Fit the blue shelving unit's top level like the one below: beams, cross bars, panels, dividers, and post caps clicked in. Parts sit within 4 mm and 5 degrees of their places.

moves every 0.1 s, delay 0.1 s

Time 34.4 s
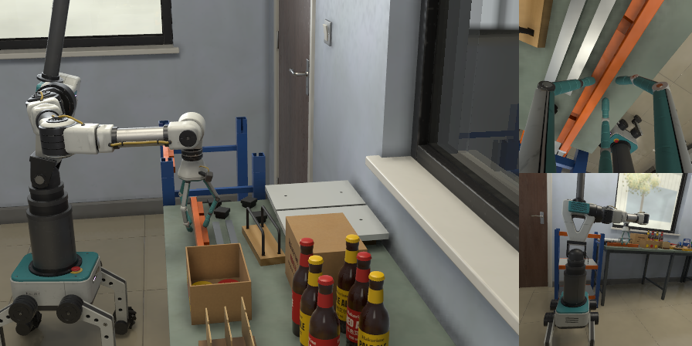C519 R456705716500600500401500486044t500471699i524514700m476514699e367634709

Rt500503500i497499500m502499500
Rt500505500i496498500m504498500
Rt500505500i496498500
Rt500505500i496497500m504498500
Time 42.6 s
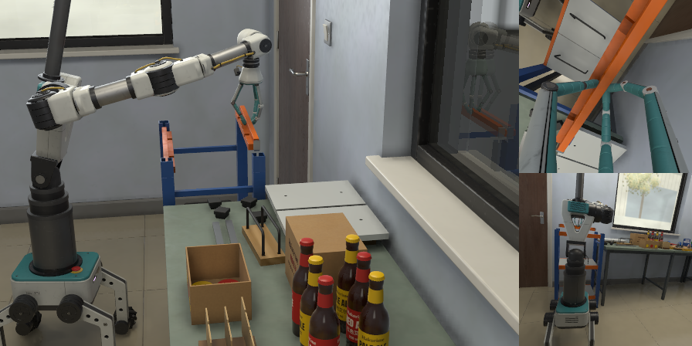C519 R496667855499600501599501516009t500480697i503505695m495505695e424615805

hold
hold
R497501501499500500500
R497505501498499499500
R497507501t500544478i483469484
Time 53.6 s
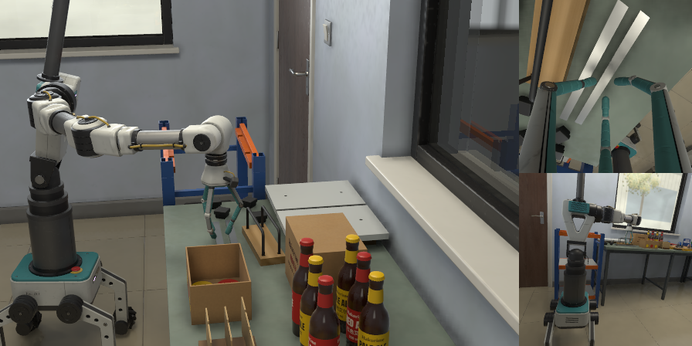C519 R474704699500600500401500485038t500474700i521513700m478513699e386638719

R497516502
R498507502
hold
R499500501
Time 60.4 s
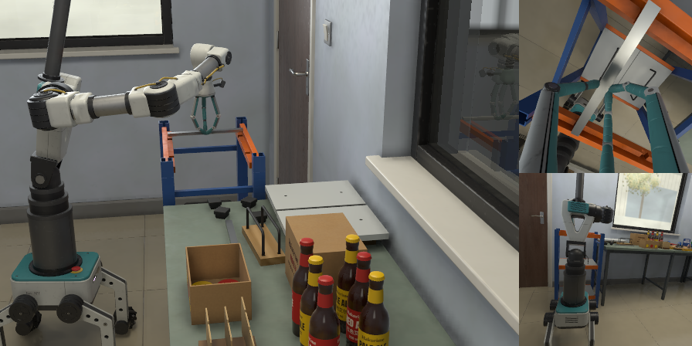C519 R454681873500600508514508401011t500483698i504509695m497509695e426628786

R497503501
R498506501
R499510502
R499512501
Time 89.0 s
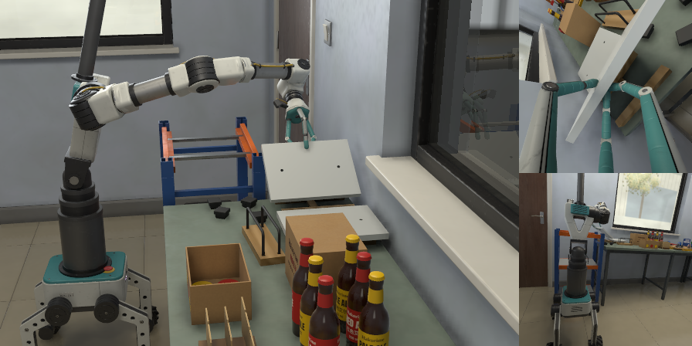C519 R539668781513556418492583555008t500479698i503504699m497504699e457609792

R462472530498485500500t500540482i452470464m548470465
R459479531499478500500
R459484530499473500500
R461487527499469500500
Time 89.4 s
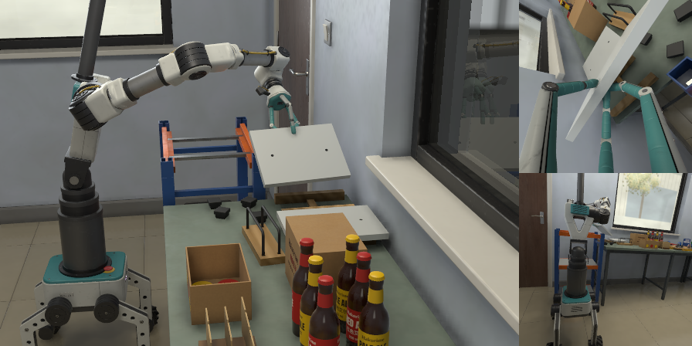C519 R529660791529555422482584552008t500480698i503504699m497504699e451597785

R463489526499468500500
R464489525499467500500
R464489524499467500500
R465488524499466500500
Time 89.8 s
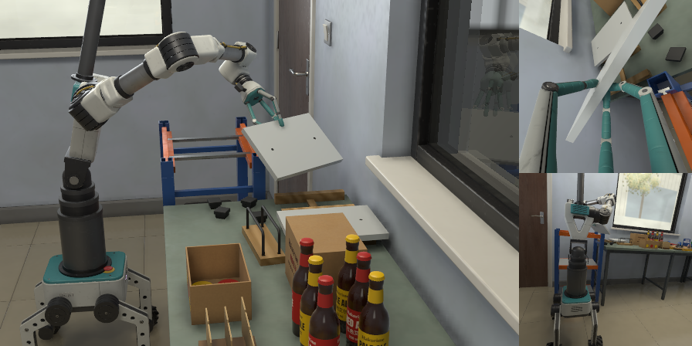C519 R519657800556555438464584541008t500480698i503504699m497504699e442588771

R465488523499466500500
R466488522499466500500e470496453
R466489522500467500500e472506449
R467489522500467500500e474518444
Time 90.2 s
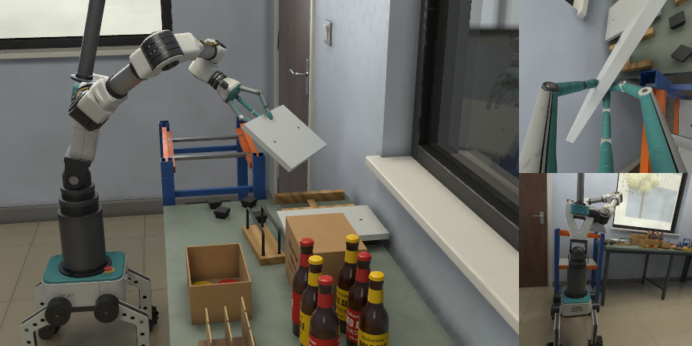C519 R509653810576555464450584523008t500480698i503504699m497504699e433585757

R468488522500467500500
R470488521499466500500
R470488522500466499500
R470488522500466499500e471544445
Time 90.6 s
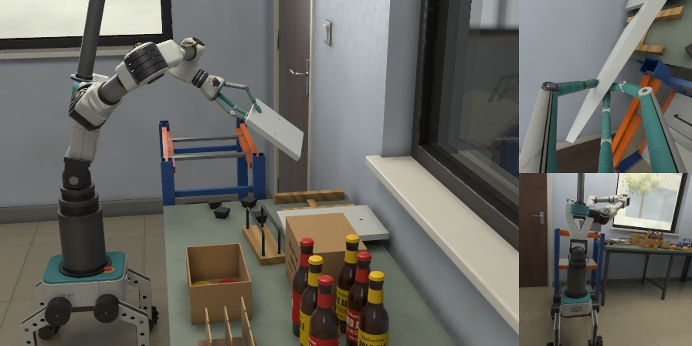C519 R499650819583556496444583502008t500480698i503504699m497504699e423590739

R471489522500466499500e471546450
R472489521500466499500e470547454
R472489522500466499500e470542461
R472488523501465499500e472540468
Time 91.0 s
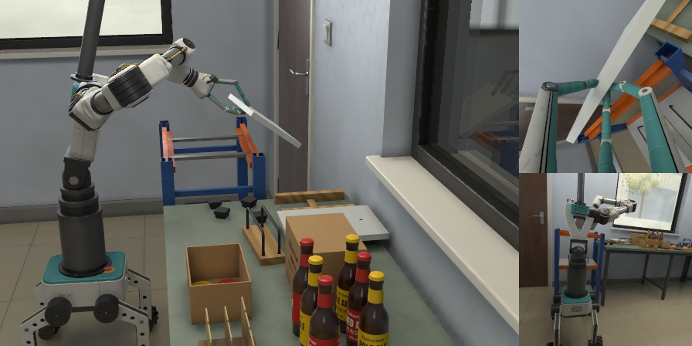C519 R489648828578556528447583480008t500480698i503504699m497504699e414603724

R473489523501465499500e476537474
R475489523501465499500e481532480
R474490523501466499500
R476491524502466500500
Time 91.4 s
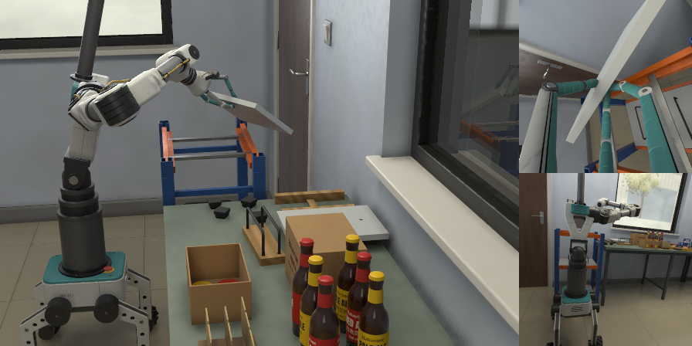C519 R479645837561557556459582461008t500480698i503504699m497504699e406614715

R476492525502466500500
R477492525502466500500
R476492526502466499500
R476493526502465500500
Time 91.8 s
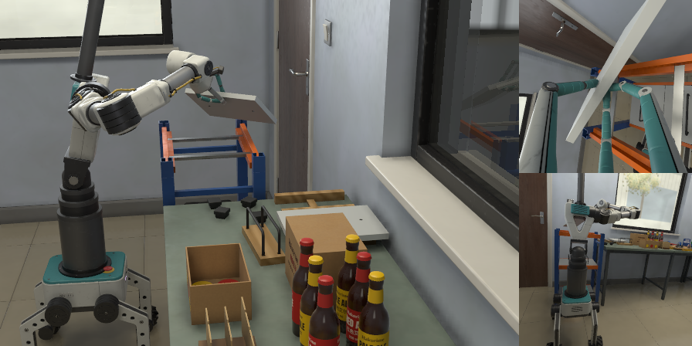C519 R470643847534557575477582448008t500480698i503504699m497504699e407620714

R477494526502466500500e526509513
R478497525502468500500e527507515
R480502523502473499500e525506515
R483508518502478499500e520508512
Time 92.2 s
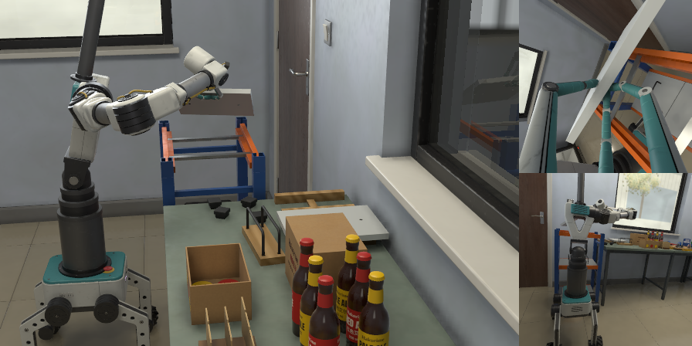C519 R460642855503557582497582443008t500480698i503504699m497504699e416621719

R488512512502485499500
R493513507502491500500
R496510503
R498505502502499500500
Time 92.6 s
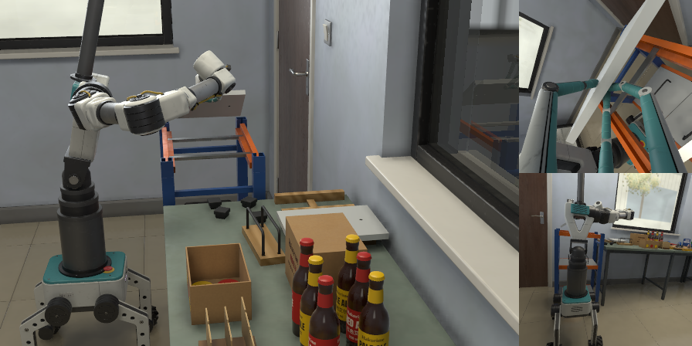C519 R456647859489556582507583445008t500480698i503504699m497504699e423623723

R498501501
hold
hold
hold
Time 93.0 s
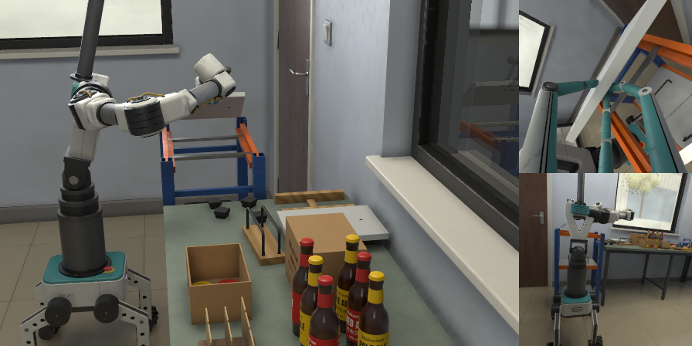C519 R456648860489555583508583445008t500480698i503504699m497504699e423624723

hold
hold
R499499501
hold
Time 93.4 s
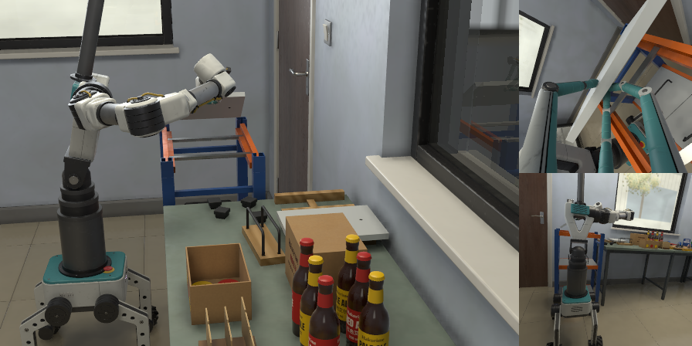C519 R456648860489555583508583445008t500480698i503504699m497504699e423624723

hold
R499505501501499502500
R500512502501499504500
R500516502501499504500
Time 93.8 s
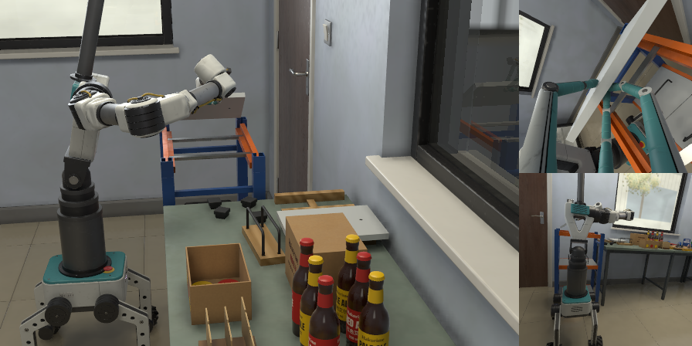C519 R456649860488555583507583445008t500480698i503504699m497504699e423625723

R500515502501499503500
R499511501
R499509501
R501505501
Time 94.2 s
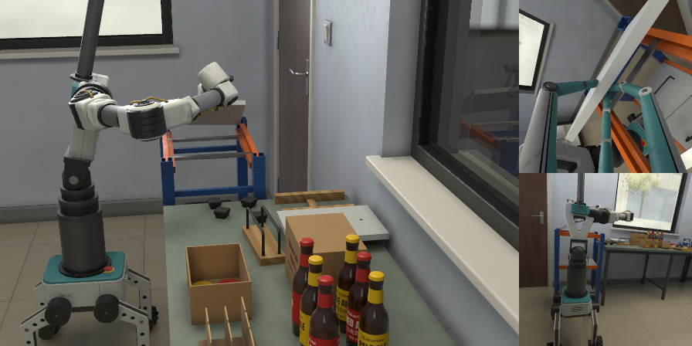C519 R456655860485555582505584445008t500480698i503504699m497504699e424627723

R502502501
R502501501
R500502501501500499500
R497505501501500498500
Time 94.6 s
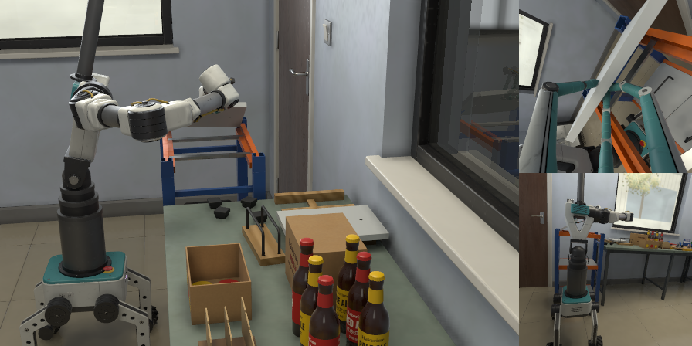C519 R457656860485555582505584445008t500480698i503504699m497504699e425628723

R495508500501500497500
R494512499501500497500
R495515497
R496519494e491509492
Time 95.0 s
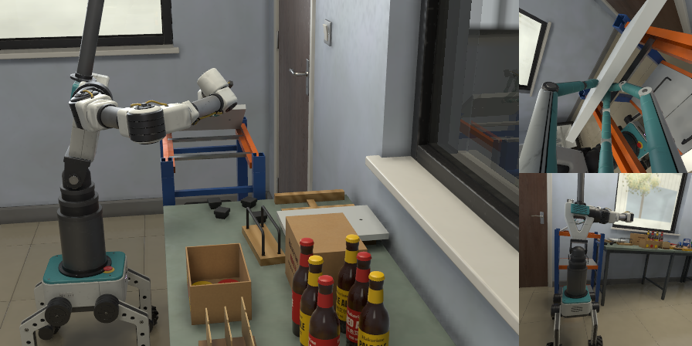C519 R456660860487555582508583445008t500480698i503504699m497504699e424630722

R498522492501500499500
R499525491m548470464
R500525492
R500525493
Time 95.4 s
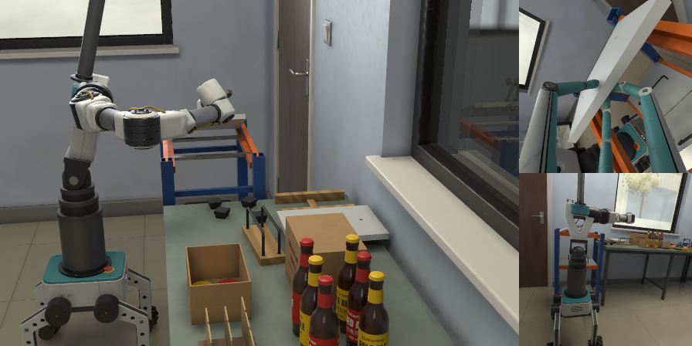C519 R456668857487554583508584446008t500481697i503505699m497505699e421632720

R499522495
R499515498499500500500i452468463
hold
hold
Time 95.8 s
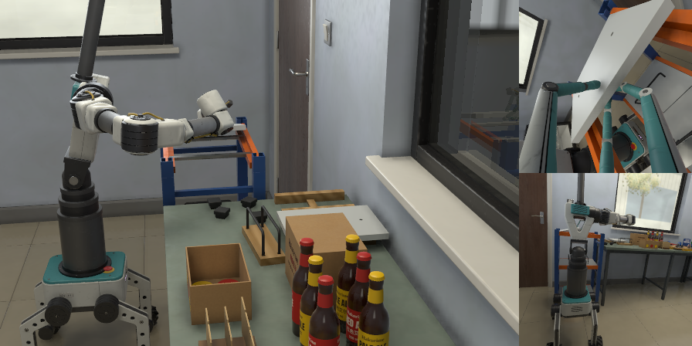C519 R456675855487554583508584447009t500484695i503507700m497507700e419636719

R499499501
hold
R499499501
R499499501498500499500
R499500501
R499503501
R499507500
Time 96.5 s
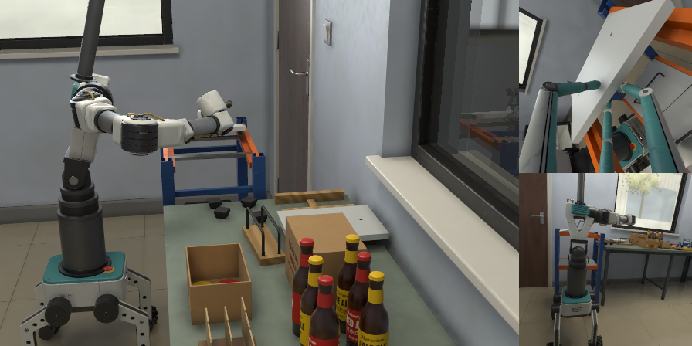C519 R456675855487554583509584446009t500484695i503508700m497508700e419636719

R499512500
R499515500
R499517500
R499518501498500500500t500535486
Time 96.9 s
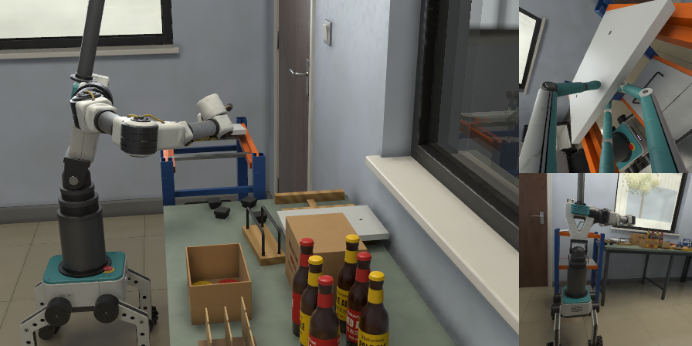C519 R456678855488554583509584447009t500484695i503508700m497508700e419638718

R499516501
R498515502
Rt500532489i455468467m545468467
R498507502t500528492i460471473m539471473
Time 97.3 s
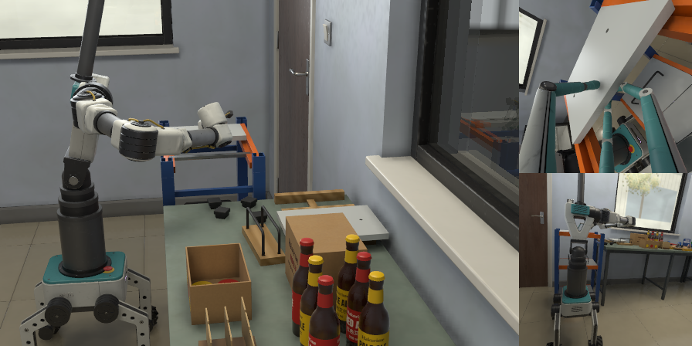C519 R456683854487552584508585449010t500483694i503508700m497508700e419641718

Rt500523494i466475478m534475478
Rt500518497i472478483m528478483
Rt500514499i478482488m521482488
Rt500509500i485486492m515486492
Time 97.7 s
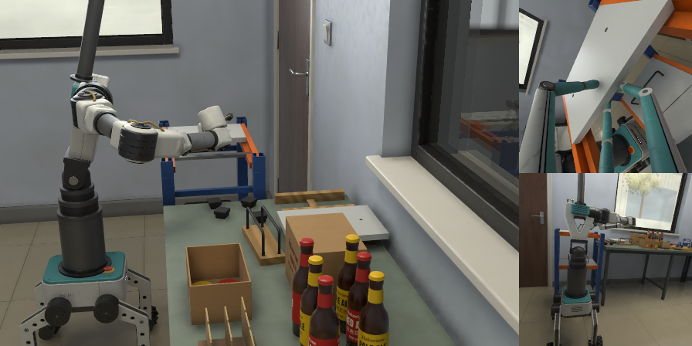C519 R456685854487552585508586449011t500480695i503507700m497507700e418642718

R499498501499500500500t500505501i492491496m508491496
R499498501500500500500
hold
hold
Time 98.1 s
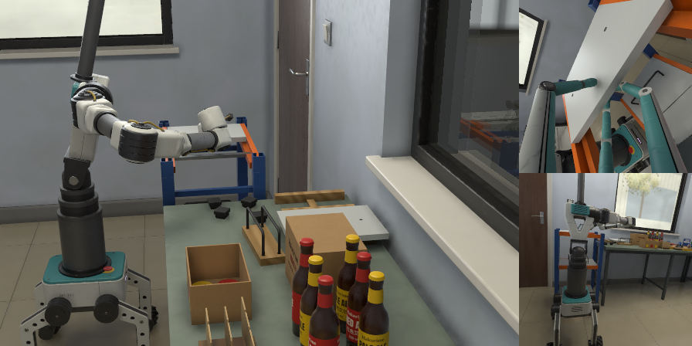C519 R456685854487551585507586450013t500476698i504505700m496505700e418642718

hold
Rt500506500i496495497m504495497
R499499501499500500500t500499500i509502499m491502499
Rt500493501i521509500m479509500
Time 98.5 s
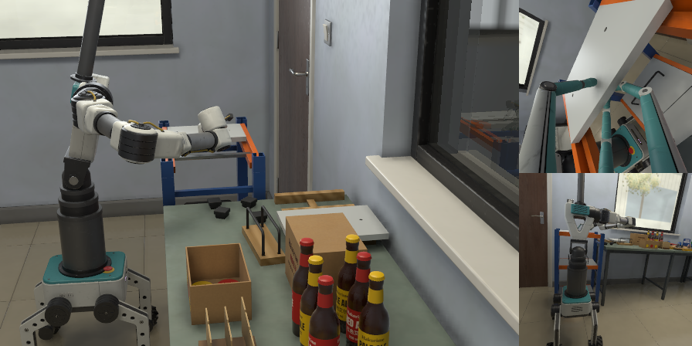C519 R456685854487551585508586450013t500476699i504506700m495506700e418642718

Rt500492501i523510500m477510500
Ri519508500m482508500
Rt500498500i511504499m489504499
Ri507501499m493501499
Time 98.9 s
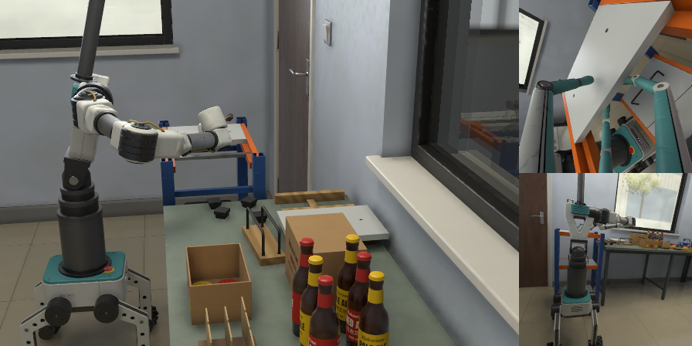C519 R456685854487551585507586449053t500468700i528517700m472518700e418642718

Ri503500499
R499500499498500499500i500499500m500499500
R499500497496500499500i498498500m502498500
R500499491496500499500i496498501m504498501
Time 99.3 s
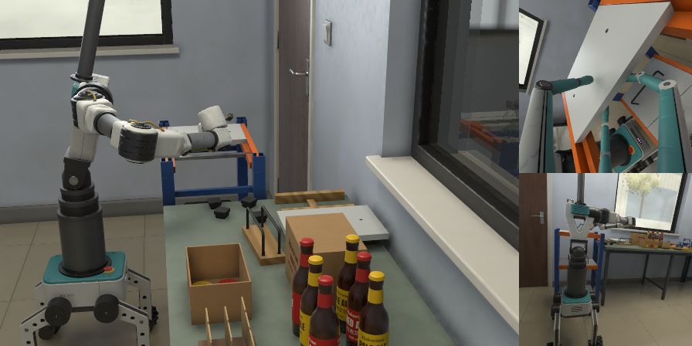C519 R457685854487552585508586449061t500467700i534519699m466519699e418642718

R501497484i495498501m505498501
R502491480
R502484479
R503476481499502500500
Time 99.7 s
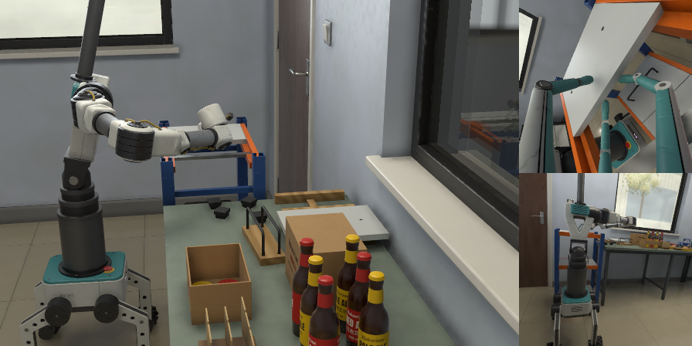C519 R457684850488555583508584446053t500467700i529516700m471516700e415641716

R505470482499504500500t500499500i500501500
R509469480499511500500t500494500i505503500m495503500
R514473476499519499500t500490500i509505500m491506500
R520480469498529499500m492505500
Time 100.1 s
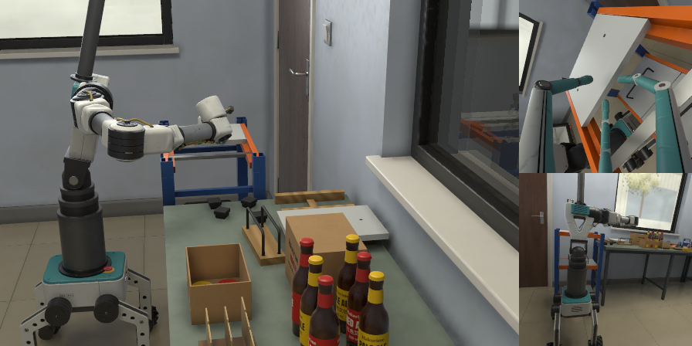C519 R459676843492555583506583445056t500465700i529517700m471517700e410639713

R525486464497536499500t500496500
R529490462497541499500
R531491462497542499500
R532491462497543500500
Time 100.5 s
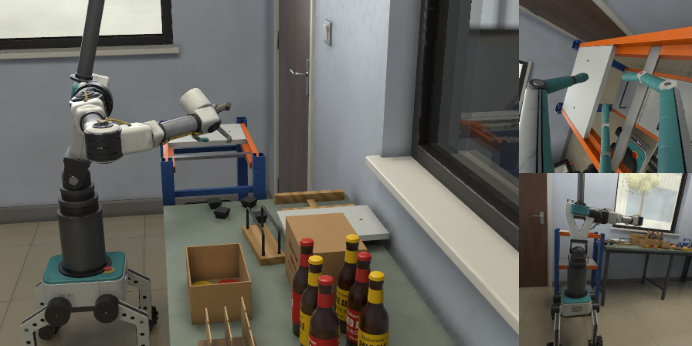C519 R469671831523557579486582444073t500457700i537521700m463522700e395638707

R533491463497543500500
R534492464497543501500
R535493464498544501500
R536494464498544501500e524484506
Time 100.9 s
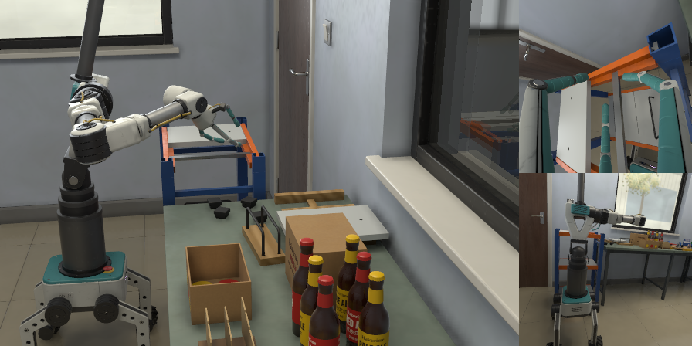C519 R482669817557559557461580455073t500457700i537521700m463522700e389637705

R537494464498545500500e534479511
R538495464498545501500e544475517
R538495464499545501500e550474524
R539497465499544501500
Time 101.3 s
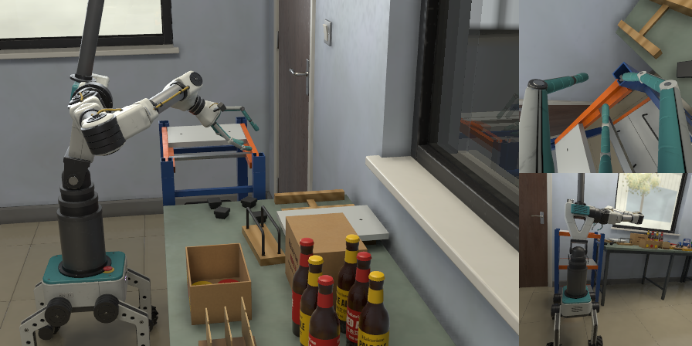C519 R496667802576561522443579479073t500457700i537521700m463522700e399631709

R539498464499544501500
R539502465500544501500
R540507464500545502500
R541512464500544502500e551489542
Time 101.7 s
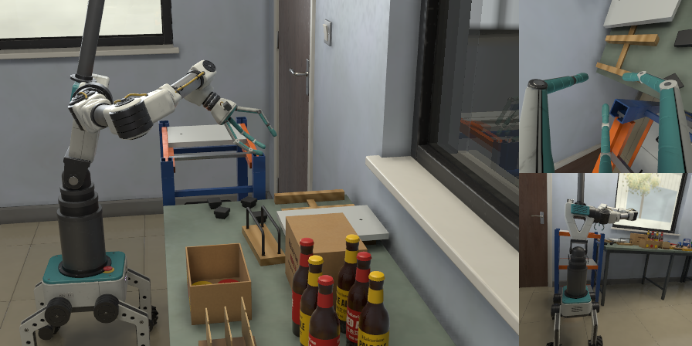C519 R510667786577562483439579510073t500457700i537521700m463522700e417623719

R542516463501544501500e549493546
R542517462501544501500
R543518462501544500500
R544519461502543500500
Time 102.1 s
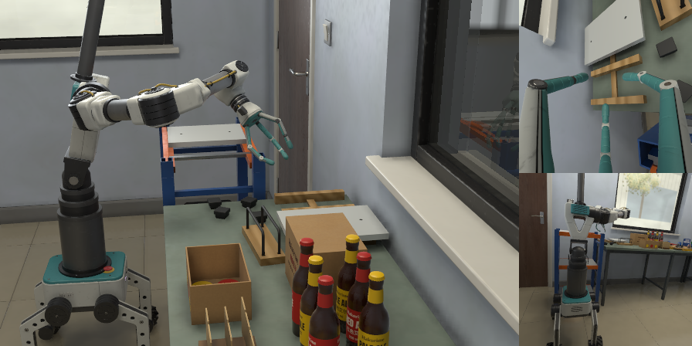C519 R523672771557564449451577541073t500457700i537521700m463522700e434620733

R545519460502541499500
R545519458502537499500
R545519456502531499500
R541520457501523499500
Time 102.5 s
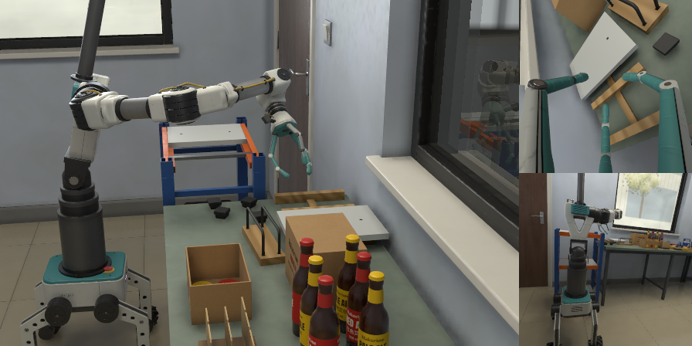C519 R536678756526566429475575561073t500457700i537521700m463522700e448624751

R535520460501514499500
R526517469500506499500
R516512479
R508507490
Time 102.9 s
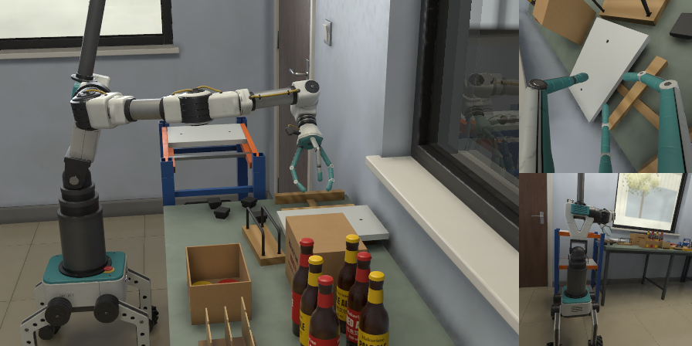C519 R548686742510567426490574566073t500457700i537521700m463522700e456629766

hold
hold
R499498501
hold
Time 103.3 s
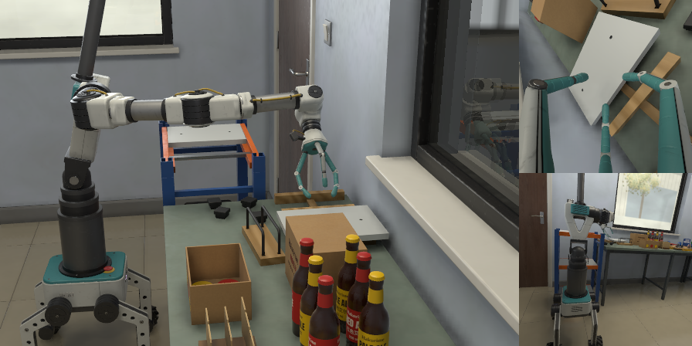C519 R551688740511567426490575566073t500457700i537521700m463522700e456631767

hold
hold
hold
R498497500
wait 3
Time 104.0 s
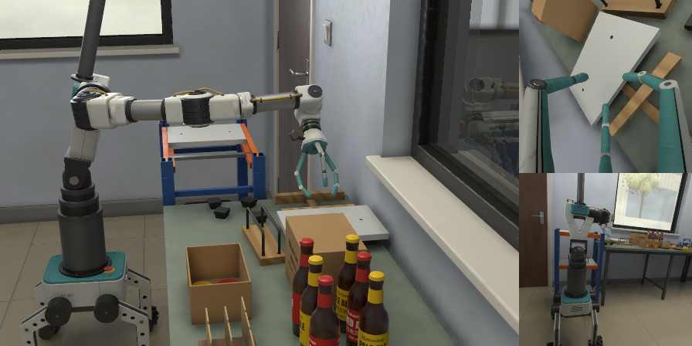C519 R551688739511567426490575566073t500457700i537521700m463522700e456631766

R498507501502500500500
R498515500504501500500
R498523499
R499525498
R499523498
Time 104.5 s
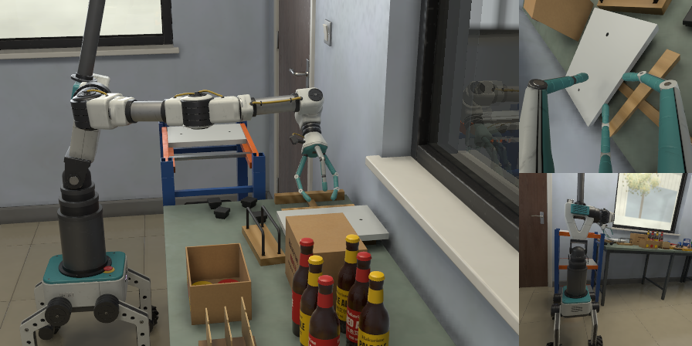C519 R550692739510569428490572568073t500457700i537521700m463522700e456632766

R499520496
R499515495
R499511494
R499507493
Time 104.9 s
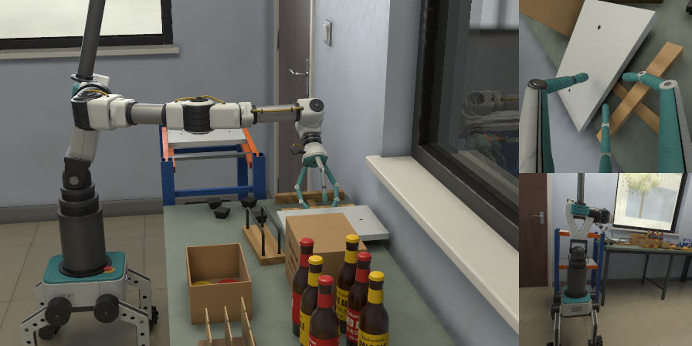C519 R551700738510569428490572568073t500457700i537521700m463522700e457636766

R499506492
R500506491
R500506490
R500505491
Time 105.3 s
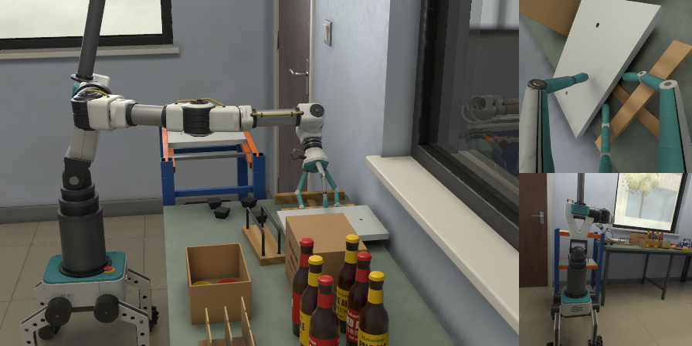C519 R551703735510569429490572569073t500457700i537521700m463522700e457638766

R499504492
R499502493
R499500495497500499500t500502500i498499500m502499500
R498498499492500498500t500506499i492496499m508496499
